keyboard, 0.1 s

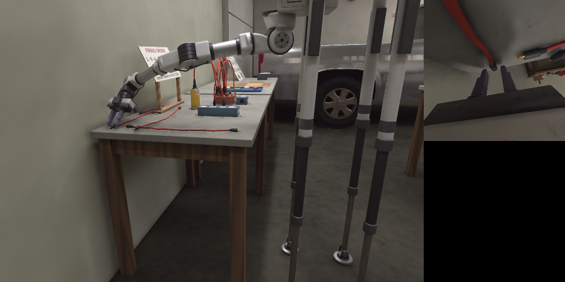R -449 276 1158, -25 67 -70, 94 0 -34, 28. Base. Camera 1102, -1 31 95, 100 3 0

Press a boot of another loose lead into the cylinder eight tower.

> f1 w1
